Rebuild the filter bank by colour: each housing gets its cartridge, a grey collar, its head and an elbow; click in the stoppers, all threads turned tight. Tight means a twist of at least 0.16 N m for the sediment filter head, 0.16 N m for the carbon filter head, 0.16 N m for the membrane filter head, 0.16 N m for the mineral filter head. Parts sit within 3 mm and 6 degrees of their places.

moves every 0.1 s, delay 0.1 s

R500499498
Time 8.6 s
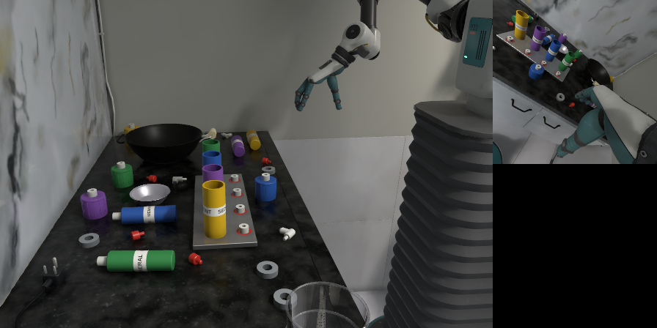C522 R554577550500600500400500490096t515488623i521606624m504606625r487607622l472604602e603475608

Rm500498500
Ri498500500m500481499r500489501l500498501
Ri496500500m500456485r500458494l502476507
R501498499i495500500m502445462r502437467l506446496
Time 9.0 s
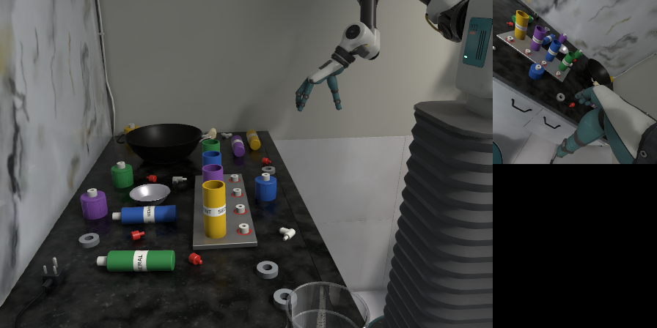C522 R554577550500600500400500490096t515488623i520606624m504593625r487599622l472602604e603475608

Rm502460457r503451448l507440468
Ri498500500m502484470l505463455
Rl501490466
Rm500499494l500500486
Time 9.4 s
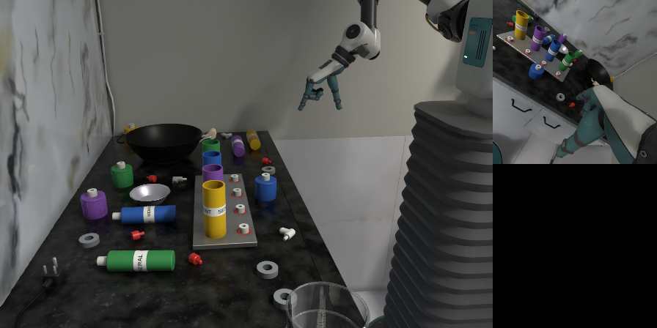C522 R554577550500600500400500490071t515488623i516605624m506544580r490540572l479538570e604475608

Rm500500495r500500495l500501494
B499498505
B498493516
B497486532
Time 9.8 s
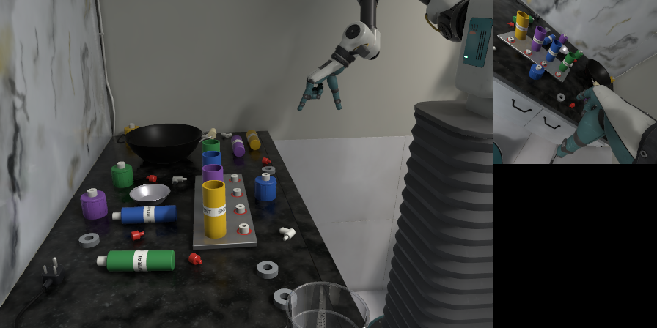C522 R554577549500600500401500489072t515488623i515606624m506544574r490540567l479539560e603475608

B495479547
B494473560
B493469568
B493468572
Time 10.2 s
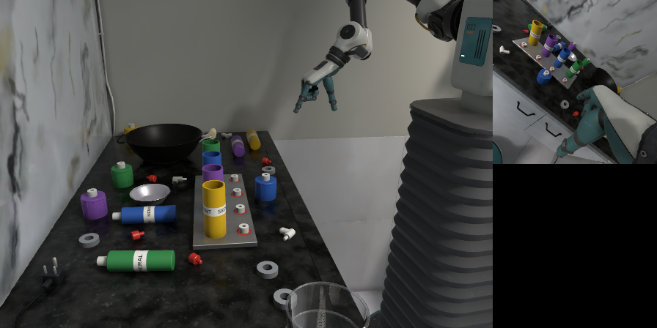C522 R550577544500600500403500475072t515488623i515606624m506544574r490540566l479539560e592476610

R500499498 B493469571
B494471566
B495475558
B495480546
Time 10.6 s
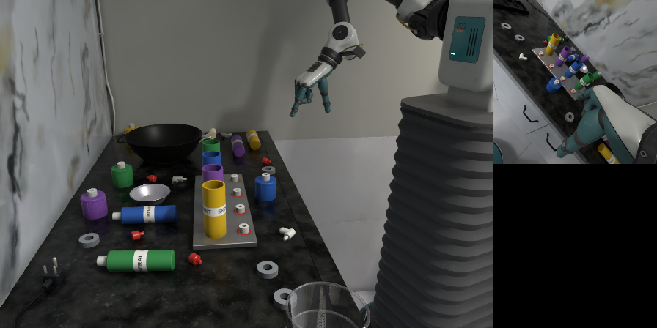C522 R545577535500600500410500456072t515488623i515606624m506544574r490540566l479539560e573475607

B496486532
B498493516
hold
hold
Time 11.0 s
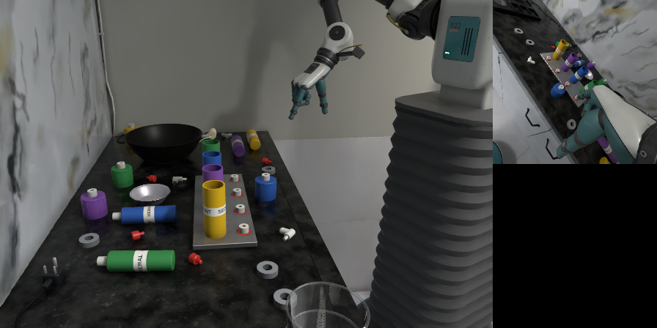C522 R544577532500600500414500449072t515488623i515606624m506544574r490540566l479539560e564475604

hold
hold
hold
hold
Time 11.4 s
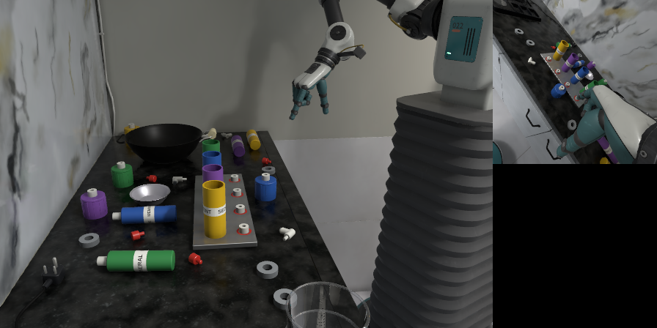C522 R544577531500600500414500449072t515488623i515606624m506544574r490540566l479539560e564475604

hold
hold
hold
R501500498
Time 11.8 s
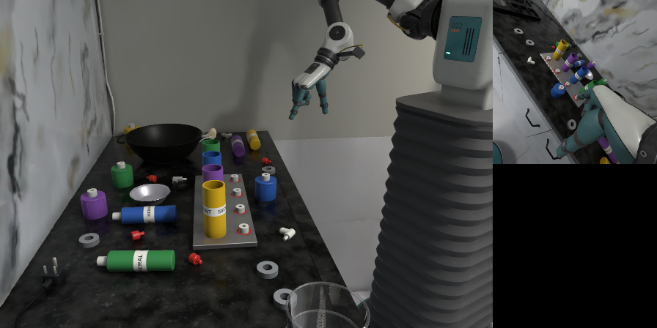C522 R544577531500600500414500449072t515488623i515606624m506544574r490540566l479539560e564475604

R501505499e500510505
R500513499e500518505
R500523499e499527504
R499529498500500499500e496530500
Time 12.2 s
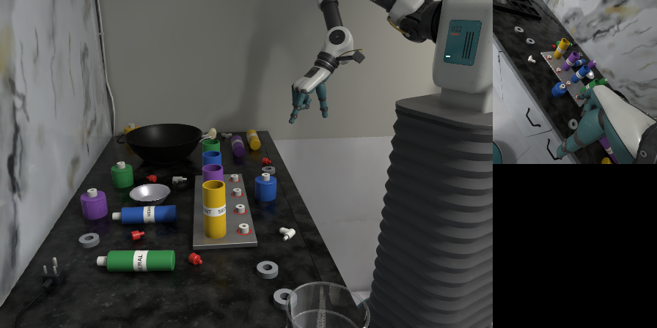C522 R544581531500600500414500449072t515488623i515606624m506544574r490540566l479539560e564478604

R500530498e495529499
R500526498501500499500e495526499
R501525499e496526500
R501522499501500499500e498525502
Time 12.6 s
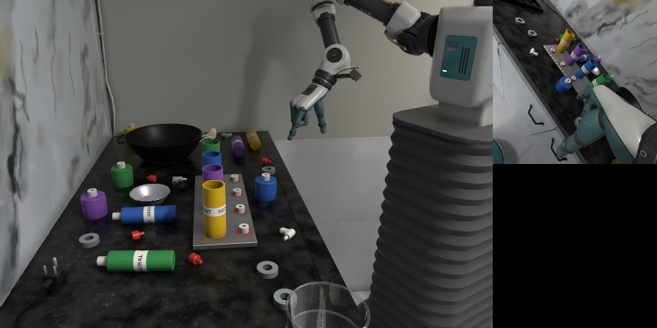C522 R543593531502600500414502449072t515488623i515606624m506544574r490540566l479539560e562488603

R501523499e497526502
R501524498501500499500e497525501
R501524499501500499500e497526502
R501517499e500523506
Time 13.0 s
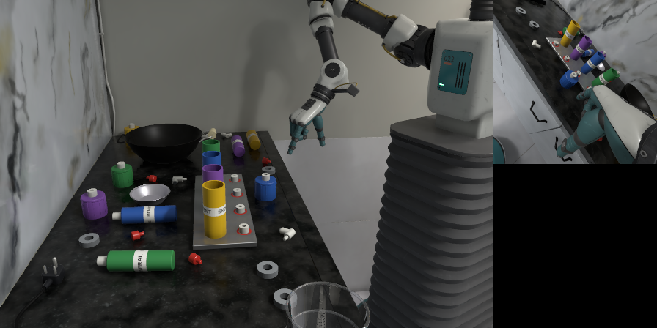C522 R544604531503600502414503449072t515488623i515606624m506544574r490540566l479539560e560498602

R501508499e501515507
R501500499500500500500
hold
hold
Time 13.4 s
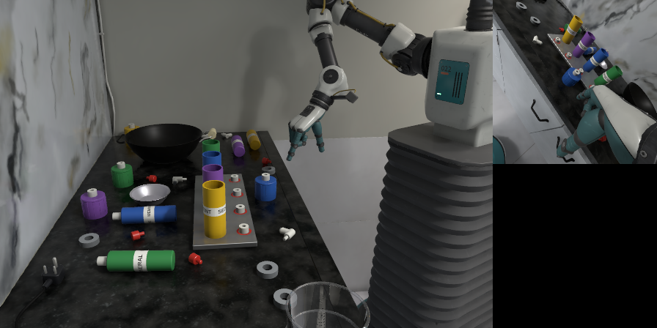C522 R543607531504600502414504449072t515488623i515606624m506544574r490540566l479539560e560503603

hold
hold
R493498503501502501500t500511501i500489501
R484495508501505503500
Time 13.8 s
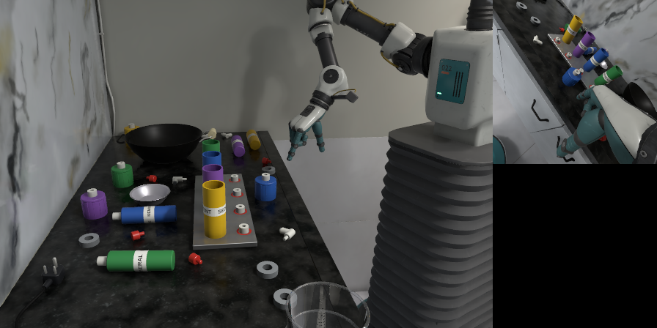C522 R543607531504600502414504449071t515488623i515605624m506544574r490540566l479539560e560503602

R473491515502508505500t500514501i500486501
R465488522503510506500t500512500i500487500
R457485530504513506500t500513500i500487500
R453483537505516506500t500512500i500488500
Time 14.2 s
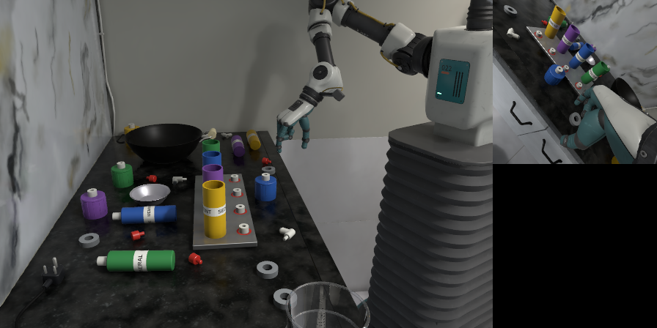C522 R531604538498600505409500459044t515506625i515585625m506544574r490540566l479539560e562505608

R455482543505517505500t500511500i500488500
R458483547505517504500t500510500i500495500
R462484551505517502500t500503500i500496500
R464484554505517500500t501510498i501487497m500500499r500501499l500500499
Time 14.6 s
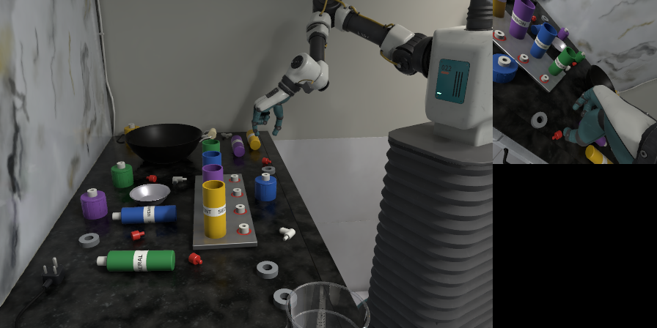C522 R513597555494599512402496481025t515519625i515574625m506544574r490540566l479539560e567511620

R468484557504516497500t500502500i500498500m500500501r500501500
R471485559502516496500t501514497i501488497m500500499r500500499
R474487560500514494500t499498501i499505502m500500501r500500501l501500500
R476488562499513493500i499505501
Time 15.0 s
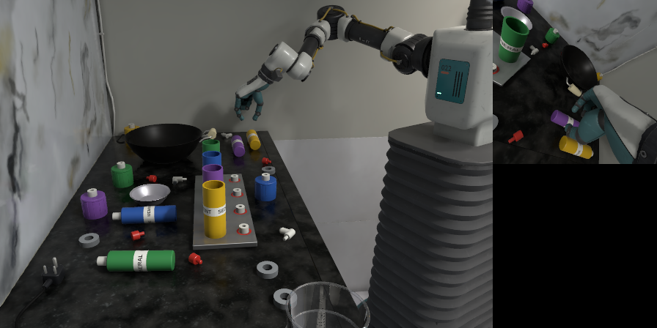C522 R499592578501599516400501503010t516528623i516564624m506544573r490540566l478539559e573521631

R477490564497511492500
R479493565495509491500
R482499561492506491500e502554503
R485504557491503491500e496559493
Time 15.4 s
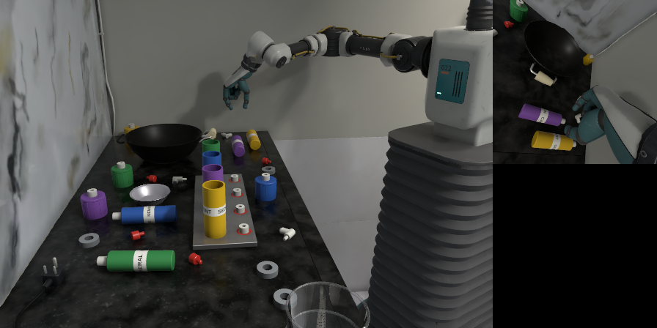C522 R490589603515598509402514517020t515522625i515572625m506544574r490540567l479539559e578538637

R488514547489500491500
R491523533488495490500
R493531524486492489500
R495535511485490489500
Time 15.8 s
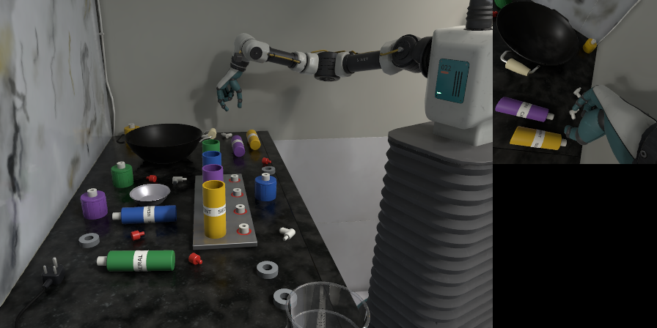C522 R486596620529595493405530511020t515522625i515572625m506544574r490540567l479539559e574560632

R497537495485487490500
R500535484489487492500
R502528487494492496500
R503517496
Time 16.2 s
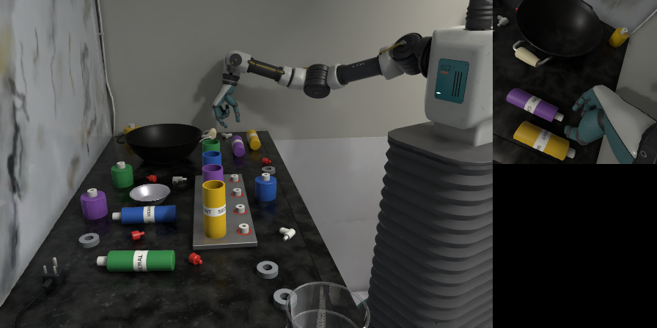C522 R484611618544588481410543489020t515522625i515572625m506544574r490540567l479539559e564570616

R503507501
hold
hold
hold
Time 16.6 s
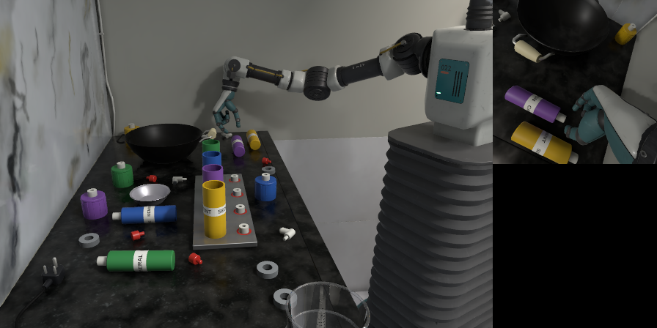C522 R485614617544588481410543488020t515522625i515572625m506544574r490540567l479539559e563572614

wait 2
R503497499
R504496499
R504496499
hold
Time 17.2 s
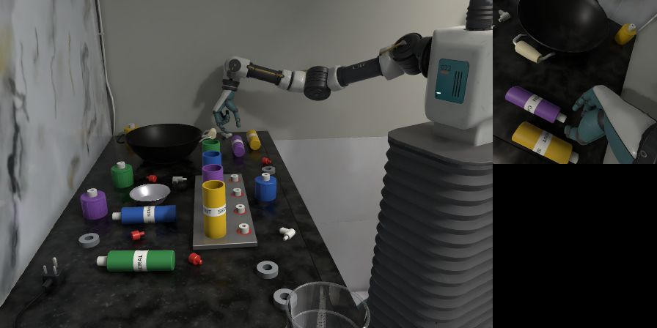C522 R485614617544588481410543488020t515522625i515572625m506544574r490540567l479539559e563572615

hold
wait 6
R504503496t500503500i500499500
R506508492t501508499i501494499m500500499r500500499
R508515490500501501500t500502500i500498500m500499500
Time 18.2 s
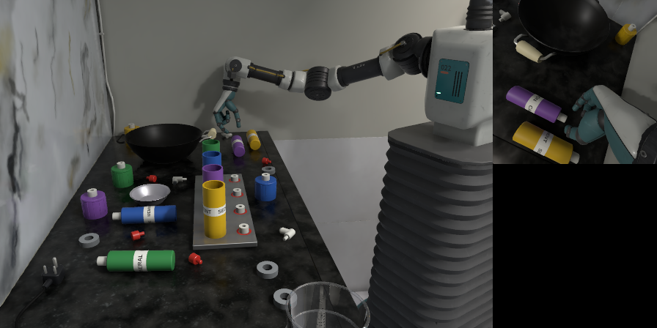C522 R485615616544588481410543488018t515524625i515571625m506544574r490540567l479539559e564572616

R510517489t500507499i500494499m500500499
R510516491t500503500i499498500m500500501
R508511494t500504500i500497500
R505505497t500503501i500498501m500500501
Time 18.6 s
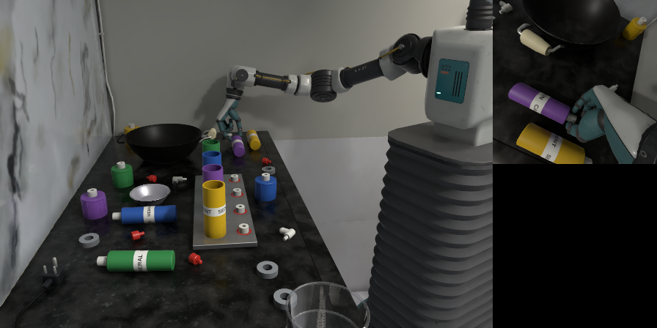C522 R488622613543588481410542489009t515530624i515566625m506543574r490540566l479539559e569575620

Rt500503500i500497500
Rt500504500i500496500
Rt500505500i500495500
Rt500502499i500498499
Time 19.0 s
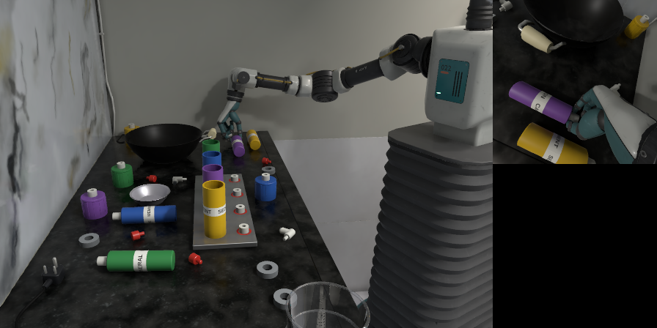C522 R489623612543588481410542489005t515533625i515564625m506543575r490540566l479539559e570576621

Rt501517494i502484494m500500498r500500498l500500499
Rt503530486i505472487m500500497r500500497l500500497
Rt505536481i507466482m500500497
R502498499m500500497r500500497l501500497
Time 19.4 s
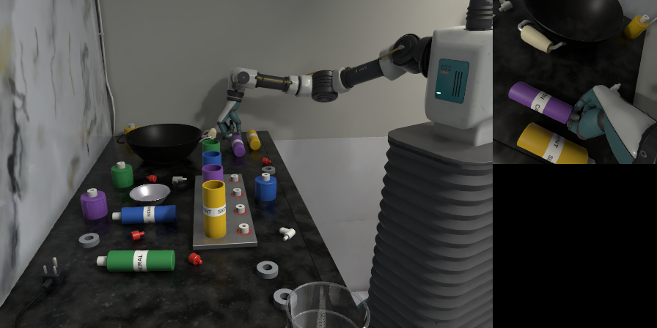C522 R489623613543588481410542489002t515536624i516562625m506543572r490540564l479539557e570576621

Ri507465482m500500497r500500497
Rm500500497l501501498
R502493499m500500497r500500497l500500498
R502484499
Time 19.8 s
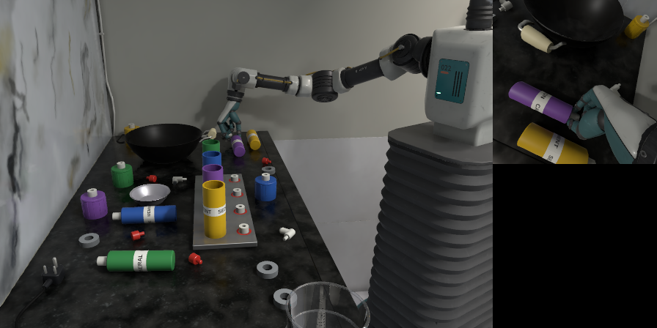C522 R489623612543588481410542489001t515537623i515562625m506544569r491540561l479540554e570576621

R501472493500497502500t504533483m500500497r499501497l500500498
R500463483499492504500
R500459470497485507500m500500497l500501499
R499463459496479511500
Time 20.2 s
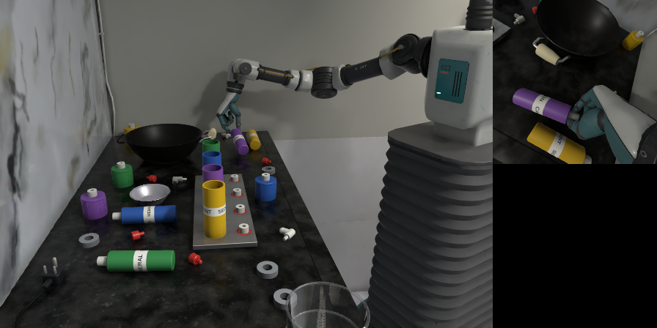C522 R488613608542589483410539482001t515537623i515562625m507544566r490541558l479540552e570573623

R499469452495475513500m500501498r500501499l500501499
R498474449495475514500
R498475449495475515500
R498475449495476516500r500501499l500501499
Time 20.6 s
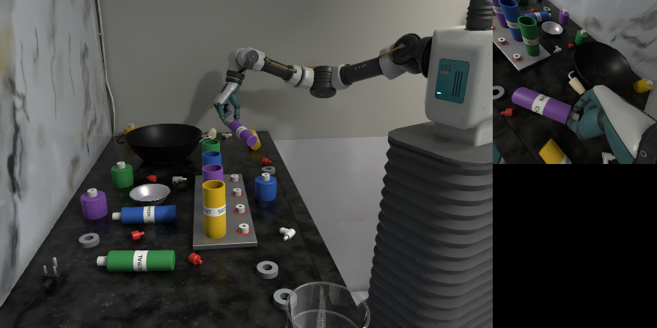C522 R487601590530595490415521451002t515537623i515562625m507545563r490542557l478541551e569572622

R499475450495477516500
R499475450495477516500
R499475450496477518500
R499475450496478519500
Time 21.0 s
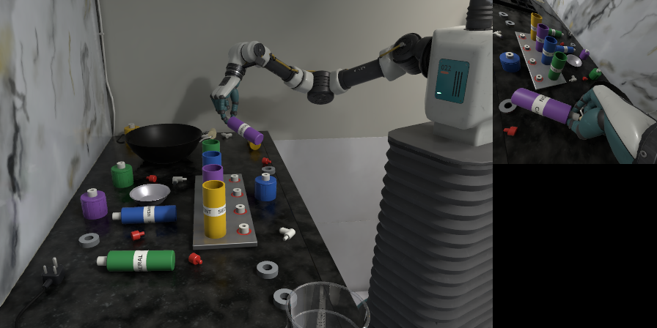C522 R486592570511599490434500425002t515537623i515562625m507545563r490542556l478542551e566576616

R500475450496479519500
R499475450496480520500
R499476451496480521500
R500476451496481522500
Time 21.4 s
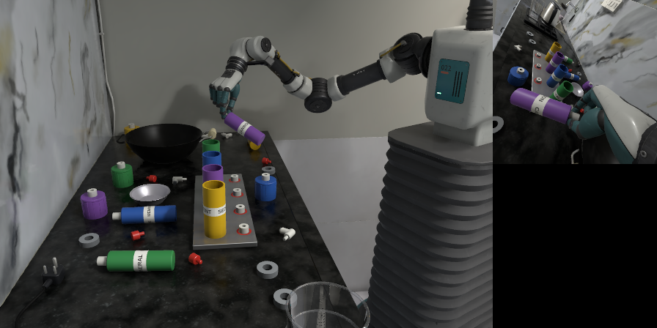C522 R484583550487598485460481410002t515537623i515562625m507545563r490542556l478542551e562581605

R500476451496482522500
R500476451496483522500
R499477451496483523500
R499477451495484524500
